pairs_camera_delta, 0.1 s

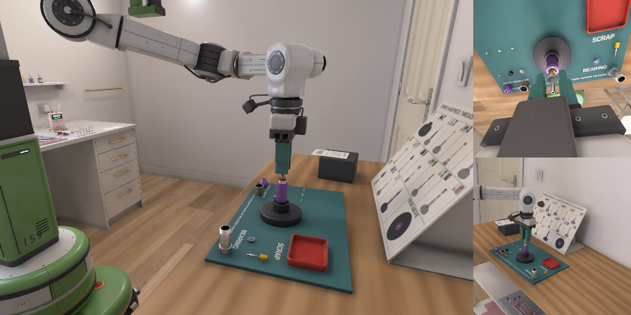R 106 20 622, 1 96 30, -32 28 -90, 25. Base. Camera 340, 0 -96 -29

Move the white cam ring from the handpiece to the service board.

position x=+0 y=+0 z=+0 grip=-13 | base forward=+0 left=+0 turn_left=+0.0
